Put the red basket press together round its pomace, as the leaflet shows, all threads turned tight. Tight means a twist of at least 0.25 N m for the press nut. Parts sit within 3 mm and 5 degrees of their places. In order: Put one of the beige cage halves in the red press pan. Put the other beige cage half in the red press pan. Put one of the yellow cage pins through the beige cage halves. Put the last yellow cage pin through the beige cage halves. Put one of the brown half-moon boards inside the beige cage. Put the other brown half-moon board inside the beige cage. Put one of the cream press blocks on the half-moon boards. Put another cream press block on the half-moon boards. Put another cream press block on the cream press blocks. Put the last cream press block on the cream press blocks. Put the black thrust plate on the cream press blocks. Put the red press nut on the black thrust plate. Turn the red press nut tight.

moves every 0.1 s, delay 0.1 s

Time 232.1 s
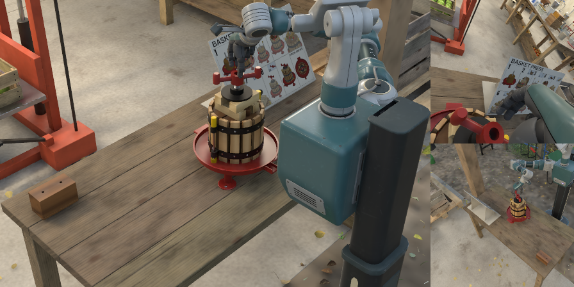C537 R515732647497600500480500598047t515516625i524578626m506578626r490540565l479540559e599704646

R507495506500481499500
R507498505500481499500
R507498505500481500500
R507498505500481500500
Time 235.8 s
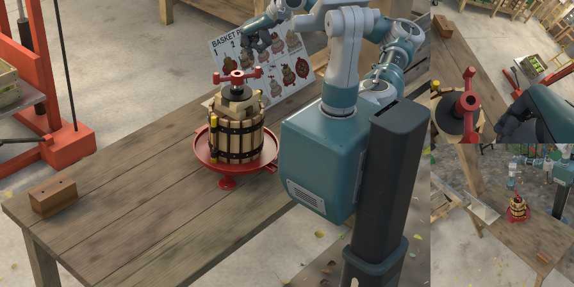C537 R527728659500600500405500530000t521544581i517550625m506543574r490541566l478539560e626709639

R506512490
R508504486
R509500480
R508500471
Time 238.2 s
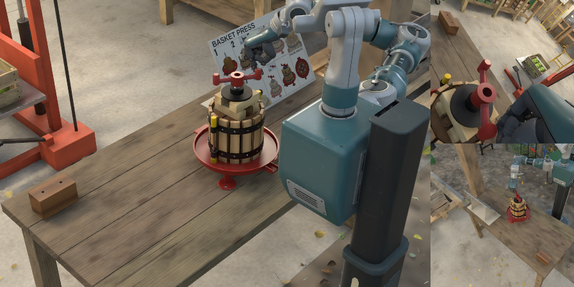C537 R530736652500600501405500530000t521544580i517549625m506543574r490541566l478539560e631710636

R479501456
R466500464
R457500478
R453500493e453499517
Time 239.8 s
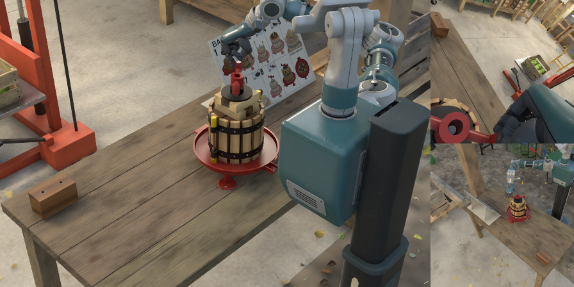C537 R514737663500600500405500530000t521544580i517549625m506543574r490541566l478539560e614713643

hold
hold
R507499498
R515500497500501500500e517495495
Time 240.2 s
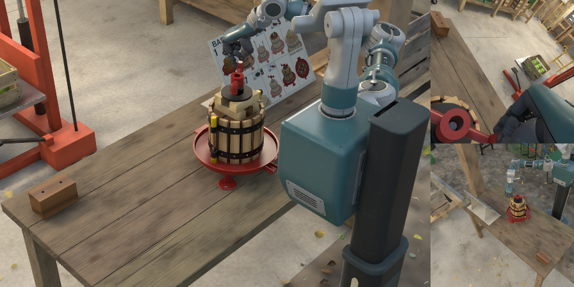C537 R514737663500600500404500530000t521544580i517548624m506543574r490541566l478539560e614713643

R524500493e525497491
R529499487e529499489
R531500475e533498485
R528499463
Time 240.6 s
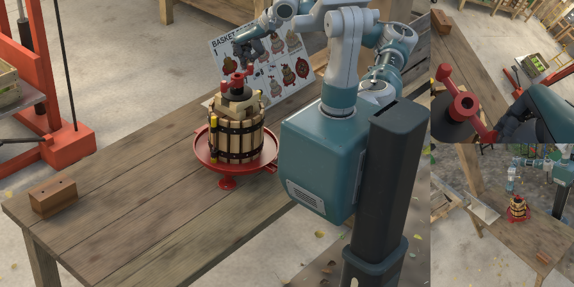C537 R523737661500600500405500531000t521544580i517548624m506543574r490541566l478539560e624711639

R516500453
R500501449
R481500454
R466500462
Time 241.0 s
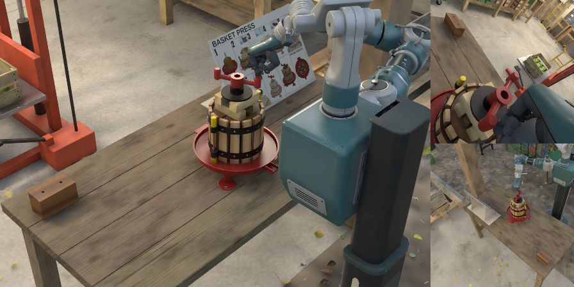C537 R530737642500600500405500531000t521544580i517547624m506543574r490541566l478539560e632710635

R456500476
R452500491
R453500510
R459500526i500502501e468499508
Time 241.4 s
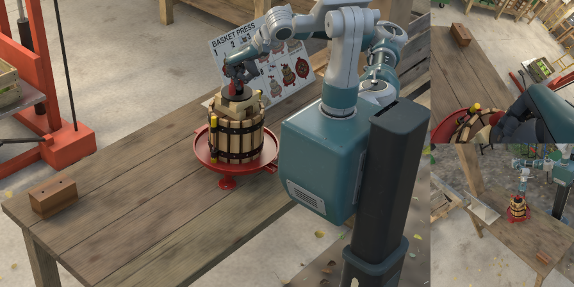C537 R515738632501600500405501530000t521544580i517546624m506543574r490541566l478539560e612712643

R473500539
R488499546501500501500i499503501
R505499547
R521500543
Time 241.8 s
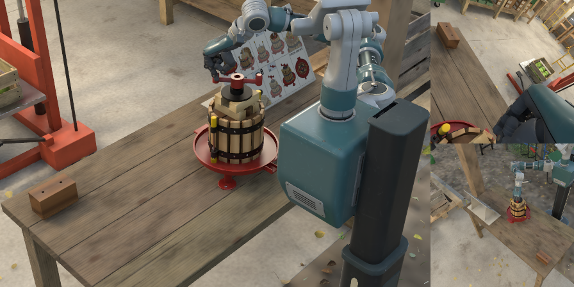C537 R500738646501600499405501530000t521544580i518547624m506543574r490541566l478539560e602712646

R536500532
R545500518e543498489
R549500500
R547500483i500499500
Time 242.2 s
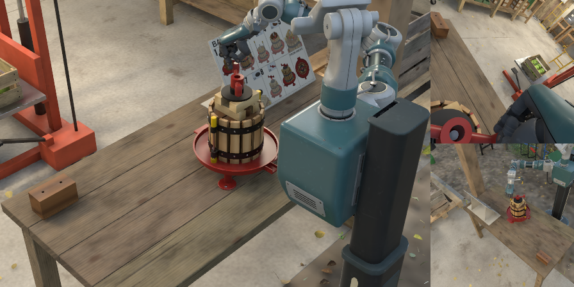C537 R514738663500600500405500530000t521544580i517550625m506543574r490541566l478539560e615713643

R537501467
R525500456i500498499
R508500451i500498499
R492500451i500498499
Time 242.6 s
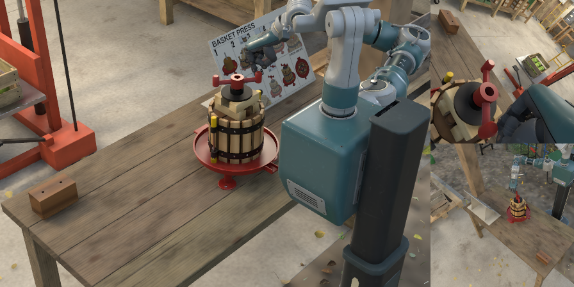C537 R531738651500600501405499530000t521544580i517550625m506543574r490541566l478539560e633711635

R474500457i500501501
R461500467e459501520
R453500483
R451500499i500499500
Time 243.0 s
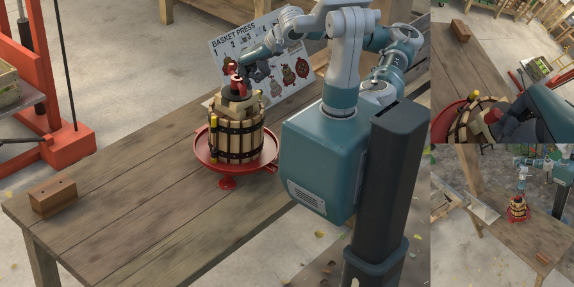C537 R521739633500600500405500530000t521544580i517549625m506543574r490541566l478539560e622712640

R456500517i500498500
R465500532i500497499
R480500542
R494501546i500498500
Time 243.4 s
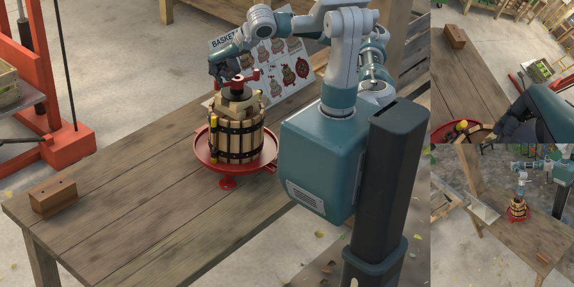C537 R502739640501600500405501530000t521544580i517546624m506543574r490541566l478539560e603713645

R508500542i500501500
R518499533
R521499522i500501500e521498496
R519500513i500502501
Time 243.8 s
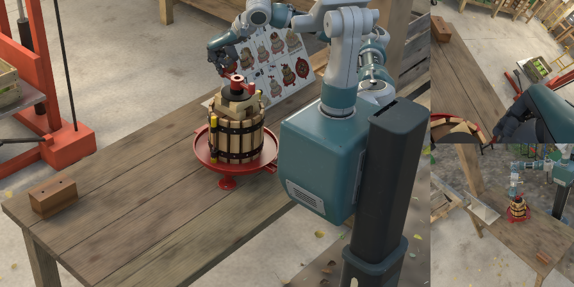C537 R504739658500600500405500530000t521544580i518545623m506543574r490541566l478539560e606714645

R516500507
R513500504i499502501
R511499502i499502501
R510499500
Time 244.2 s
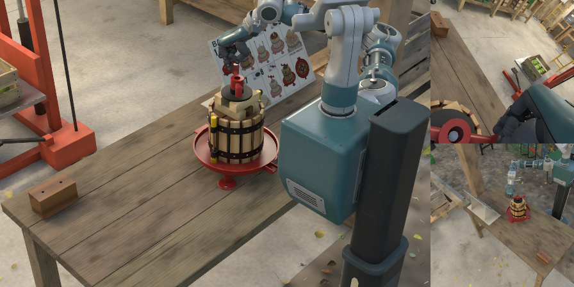C537 R512739663500600500405500530000t521544580i518548624m506543574r490541566l478539560e613713643

R508499500
R506500499i500499500
R504500498i500499500
Ri500497499
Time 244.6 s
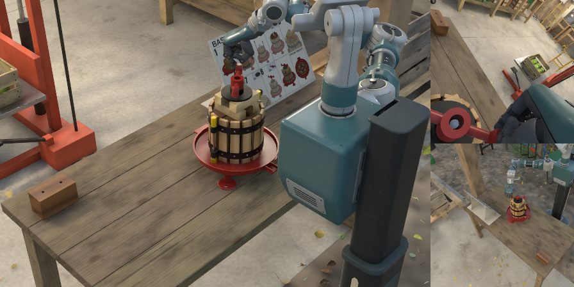C537 R515739664500600500405500530000t521544580i516552626m506543574r490541566l478539560e616713642

Ri500496499
Ri501492498
hold
R504500498i501491497
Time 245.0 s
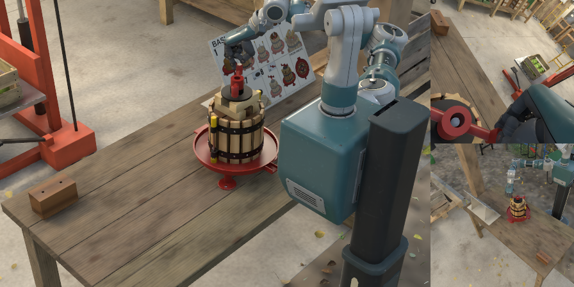C537 R515739663500600500405500530000t521544580i516553626m506543574r490541566l478539560e616713642

R508499498i501494498
R509499498i501494498
R508500497
Ri501491497
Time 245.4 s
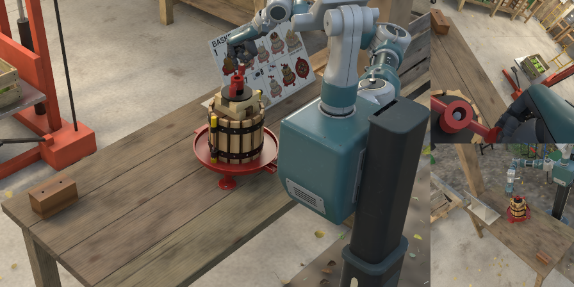C537 R517739663500600501405500530000t521544580i516554626m506543574r490541566l478539560e618713642

R503500498
Ri502489497
Ri502488496
R501500498
R496498498i502487496
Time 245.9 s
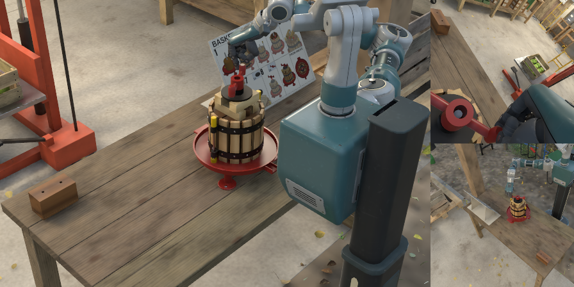C537 R518739663500600501405499530000t521544580i516554626m506543574r490541566l478539560e619713641

R491496499i502487496
R491490499i502487495
R494484498i502488495
R499474496
